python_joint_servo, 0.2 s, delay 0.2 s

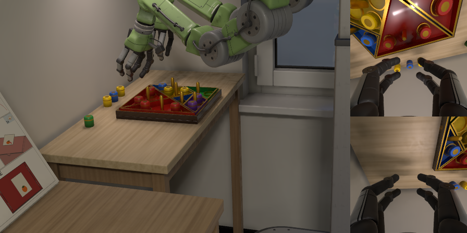R joints 7 3 46 71 126 142 28, 564 -255 854, 18 0 -98, 0 100 0, 38, tips 18 -27 147, 18 27 147, -18 26 146, -18 -27 146. L joints -29 6 41 69 134 118 59, 572 -42 845, 36 -7 -93, 31 95 5, 37, tips 18 27 146, 18 -26 146, -18 -26 147, -18 26 147. Torso joints 644. Base. Camera -202 1566 1340, 35 -87 -34, -94 -35 -6
right.servo_j([0.129, 0.049, 0.810, 1.240, 2.196, 2.483, 0.482])
right.gripper.move(0.038)
right.move_thumb(0.018, -0.027, 0.147)
right.move_index(0.018, 0.027, 0.147)
right.move_middle(-0.018, 0.026, 0.146)
right.move_ring(-0.018, -0.027, 0.146)
left.servo_j([-0.506, 0.110, 0.720, 1.201, 2.334, 2.054, 1.032])
left.gripper.move(0.037)
left.move_thumb(0.018, 0.027, 0.146)
left.move_index(0.018, -0.026, 0.146)
left.move_middle(-0.018, -0.026, 0.147)
left.move_ring(-0.018, 0.026, 0.147)
torso.move(0.644)
base.move(0.000, 0.000, 0.000)

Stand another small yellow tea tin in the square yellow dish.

right.servo_j([0.129, 0.044, 0.815, 1.242, 2.194, 2.487, 0.479])
right.move_thumb(0.018, -0.028, 0.147)
left.servo_j([-0.345, 0.499, 0.525, 0.781, 2.467, 2.032, 0.755])
left.gripper.move(0.038)
left.move_index(0.018, -0.027, 0.146)
left.move_middle(-0.018, -0.027, 0.147)
left.move_ring(-0.018, 0.027, 0.147)
